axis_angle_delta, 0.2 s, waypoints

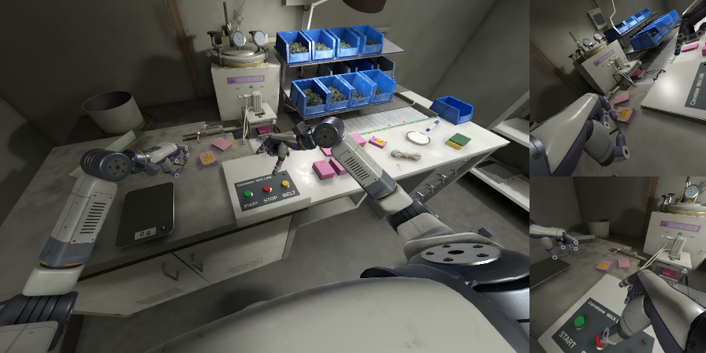R 534 -165 903, -7 58 -81, 97 24 8, 64, tips 16 -7 124, 15 101 125, 6 44 74, -10 40 66, -21 39 60. L 618 108 887, 17 -29 -94, -78 55 -31, 17, tips 17 -24 107, 17 -68 108, 6 -44 65, -10 -41 58, -22 -41 53. Base. Camera 124 -23 1331, 62 -20 -76, -31 -95 0

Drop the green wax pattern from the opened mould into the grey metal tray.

right position: 0.0 -0.1 0.0; rotation: -0.26 -0.21 0.94 0.1; gripper: 6.4; thumb: 0.0 -0.1 0.0; index: 0.0 0.1 0.0; middle: 0.0 0.0 0.0; ring: 0.0 0.0 -0.1; little: 0.0 0.0 0.0
left position: 0.0 -0.1 0.0; rotation: 0.93 -0.35 0.08 0.1; gripper: 0.2; thumb: 0.0 -0.3 -0.2; index: 0.0 0.5 -0.2; middle: 0.0 0.0 0.0; ring: 0.0 0.0 0.0; little: 0.0 0.0 0.0
base: 0.0 4.2 0.0
